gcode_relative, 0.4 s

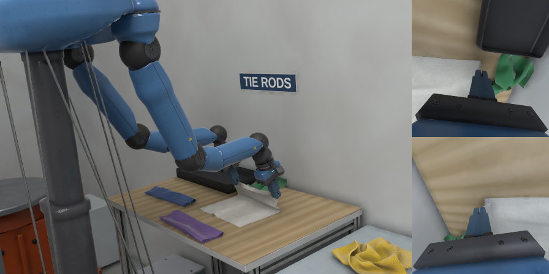R 607 -170 931, 32 0 -95, -95 0 -32, 2. L 618 69 931, 32 0 -95, 95 -1 32, 2. Base. Camera -589 -1380 1544, 58 78 -22, 79 -61 -9

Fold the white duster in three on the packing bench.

T1 G91 G1 X-15.5 Y1.7 Z-16.2 A0.2 B6.4 C0.0 S0.0
T2 G91 G1 X-15.2 Y0.1 Z-15.6 A0.1 B5.9 C0.0 S0.0
